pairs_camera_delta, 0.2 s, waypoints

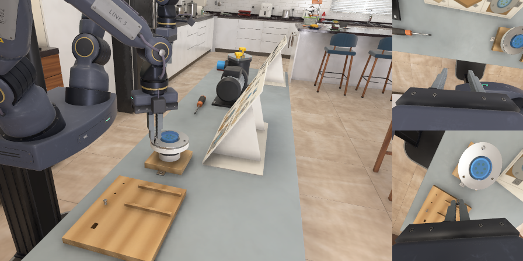R -111 9 758, -5 90 43, 92 -13 38, 8. L -109 -255 1039, -5 90 43, -21 41 -89, 50. Base. Camera 486, 5 -90 -43

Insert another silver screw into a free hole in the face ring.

R: position x=+22 y=-9 z=+21 rotation rx=+1.2 ry=-21.9 rz=-11.0 grip=-7 | L: position x=+0 y=+0 z=+0 | base forward=+0 left=+0 turn_left=+0.0
